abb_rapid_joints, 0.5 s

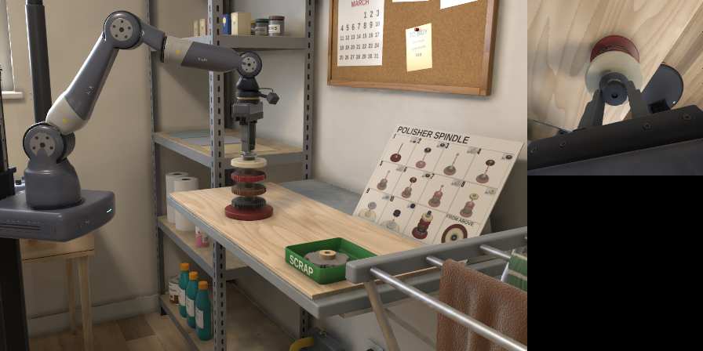R joints -17 41 59 0 80 -156, 579 157 1050, 0 0 -100, -13 -99 0, 34. Torso joints 511. Base. Camera 950 -1282 1277, -22 95 -21, 97 22 0
MoveAbsJ [-16.7,41.0,58.8,0.1,80.5,-155.6], vmax, fine, tool0;
g_MoveTo 33.8;
Set_torso [510.8];
Set_base [0.0,0.0,0.0];

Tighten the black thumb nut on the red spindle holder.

MoveAbsJ [-16.6,41.0,58.7,0.3,80.5,-89.8], vmax, fine, tool0;
g_MoveTo 21.1;
